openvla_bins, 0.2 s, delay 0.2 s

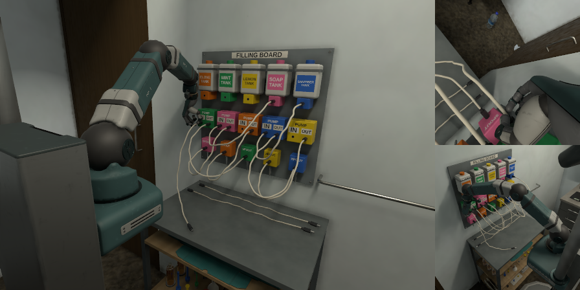R -97 -97 1181, 56 80 19, -71 36 61, 1, tips 19 34 106, 19 58 107, 6 44 69. Base. Camera 591, 3 -96 -28

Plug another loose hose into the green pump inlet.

127 127 127 128 126 128 19 128 128 128 128 127 128 128 128 129 128 128 128
